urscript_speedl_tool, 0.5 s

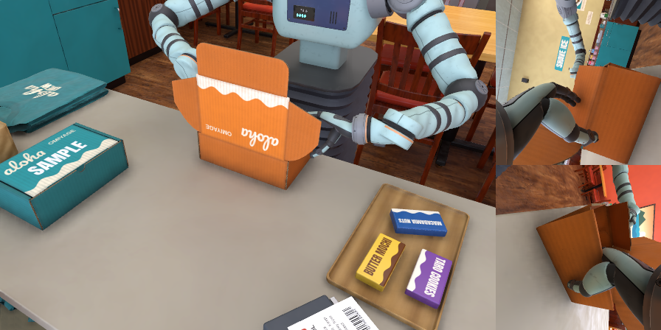R -85 544 838, -18 89 -42, 89 -3 -46, 5, tips 13 32 104, 17 49 105, 3 49 105. L 138 470 719, -72 70 -2, 55 55 -63, 61, tips 12 -3 104, 17 -76 105, 3 -78 105. Base. Camera 1373, 1 60 80, 100 -1 0

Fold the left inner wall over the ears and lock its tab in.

speedl(in_tool([0.000, 0.000, 0.000, 0.00, 0.00, 0.00]), a=5) # right
rq_move(254) # right
set_thumb([0.000, 0.000, 0.000]) # right
set_index([0.000, 0.000, 0.000]) # right
set_middle([0.000, 0.000, 0.000]) # right
speedl(in_tool([0.019, -0.011, 0.062, -0.10, 0.05, -0.03]), a=5) # left
rq_move(63) # left
set_thumb([0.000, -0.009, 0.000]) # left
set_index([0.001, 0.006, 0.000]) # left
set_middle([0.000, 0.006, 0.000]) # left
set_base([0.000, 0.000, 0.000])
